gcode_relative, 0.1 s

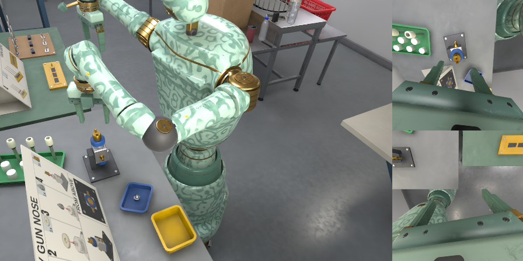R 298 -311 314, 0 1 -100, 0 -100 -1, 110. L 461 -12 221, 0 0 -100, -80 60 0, 64. Base. Camera 719 691 821, -53 -53 -66, -75 65 9

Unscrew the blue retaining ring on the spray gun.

T2 G91 G1 X0.3 Y-1.0 Z-15.6
